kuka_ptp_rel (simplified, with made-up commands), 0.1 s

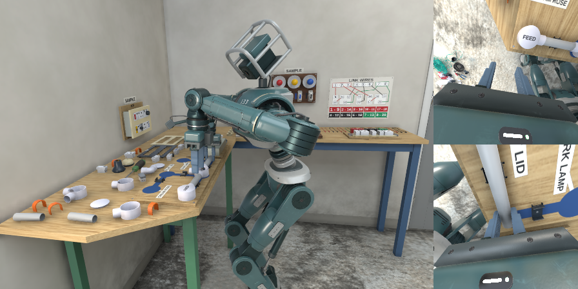R joints 100 24 -104 131 -89 78 -148, 275 -53 881, 0 -2 -100, 96 -27 0, 23. L joints 96 90 -76 124 -80 103 -163, 326 384 1002, 5 -2 -100, -31 -95 0, 42. Torso joints 339. Base. Camera 310 1142 1277, -6 -96 -26, -100 7 -4

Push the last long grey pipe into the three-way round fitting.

R: PTP_REL {A1 -0.12, A2 -0.91, A3 0.22, A4 -0.81, A5 0.17, A6 0.07, A7 0.11}
R: GRIP(0.2)
